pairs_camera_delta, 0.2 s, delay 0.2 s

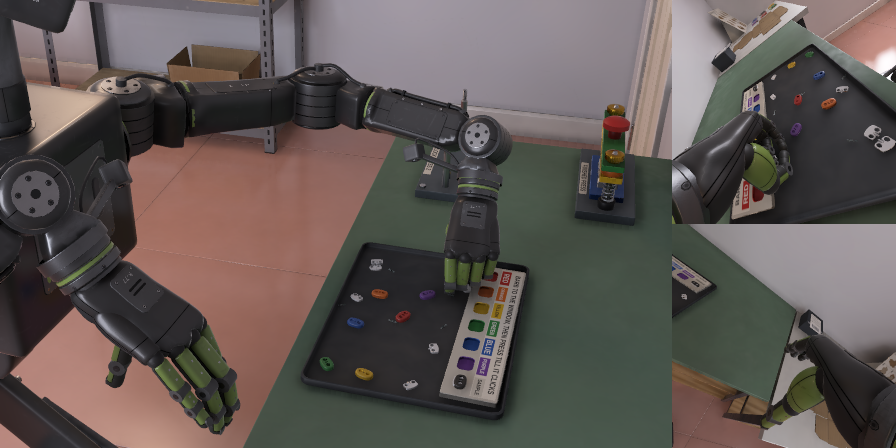R -154 154 861, 0 86 51, 94 17 -28, 96, tips 15 -12 123, 21 106 124, 4 106 125, -13 107 122, -28 104 102. L 170 95 1362, -9 86 51, 16 -49 86, 0, tips 17 -40 107, 19 -53 108, 7 -44 69, -10 -41 61, -21 -40 55. Base. Camera 789, 0 -86 -52

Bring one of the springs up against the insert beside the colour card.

R: position x=+0 y=+0 z=+0 rotation rx=+0.0 ry=+0.1 rz=-0.1 | L: position x=-2 y=-10 z=-4 rotation rx=+0.1 ry=-7.8 rz=-4.6 thumb thumb_x=+0 thumb_y=-3 thumb_z=-2 index index_x=+0 index_y=+3 index_z=-1 middle middle_x=+0 middle_y=+0 middle_z=+0 ring ring_x=+0 ring_y=+0 ring_z=+0 little little_x=+0 little_y=+0 little_z=+0 | base forward=+0 left=+0 turn_left=+0.0
